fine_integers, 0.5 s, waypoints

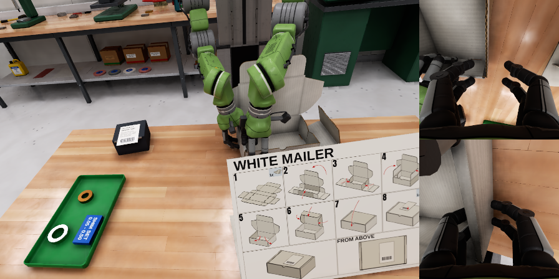R 454 -67 25, -2 25 -97, 8 -97 -25, 5, tips 18 -11 144, 18 10 144, -18 10 144, -18 -10 143. L 575 -36 93, -9 -10 -99, 99 9 -10, 52, tips 18 34 147, 18 -34 147, -18 -35 146, -18 34 147. Base. Camera 1128 -104 601, -77 -8 -63, -2 99 -10
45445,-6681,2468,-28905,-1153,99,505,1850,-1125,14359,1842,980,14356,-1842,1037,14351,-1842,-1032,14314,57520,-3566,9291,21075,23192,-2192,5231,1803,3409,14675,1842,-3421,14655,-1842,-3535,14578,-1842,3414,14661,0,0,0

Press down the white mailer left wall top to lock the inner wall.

45488,-6649,2116,-28890,-1151,124,0,1850,-315,14008,1842,-215,13819,-1842,-229,13851,-1842,542,13543,57314,-2943,7360,21126,23216,-2133,5251,1802,3417,14673,1842,-3443,14654,-1842,-3298,14752,-1842,3442,14664,11,4,1
